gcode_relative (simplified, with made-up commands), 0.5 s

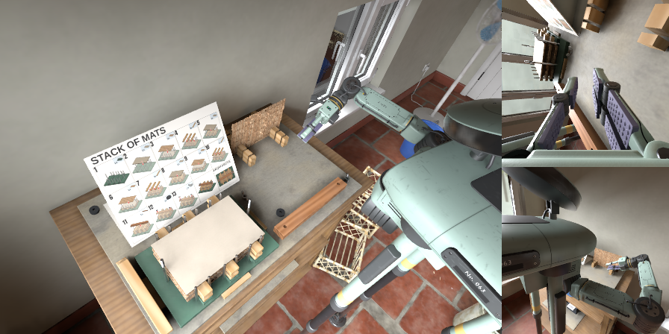R 619 19 136, -23 83 -51, 40 -40 -82, 21. Base. Camera 7 640 891, 55 -36 -76, -44 -89 11

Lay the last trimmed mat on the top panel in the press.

G91 G1 X67.9 Y-50.4 Z8.7 A11.1 B-22.8 C15.6 S21.0
